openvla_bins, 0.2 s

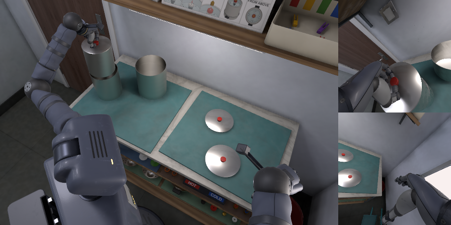R 295 213 688, -1 60 80, 86 -41 31, 96, tips 15 -12 123, 21 106 124, 4 106 125, -13 107 122, -28 104 102. L -362 -338 1165, 1 57 82, -9 82 -57, 9, tips 15 -30 107, 18 -62 109, 6 -45 63, -10 -43 56, -22 -42 51. Base. Camera 1113, 1 -59 -80

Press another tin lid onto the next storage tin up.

128 128 128 128 128 128 255 128 128 128 128 128 128 128 128 128 128 128 128 128 128 128 124 124 137 128 126 124 0 128 128 128 128 128 128 128 128 128 128 128 128 128 128 128 128 128 128
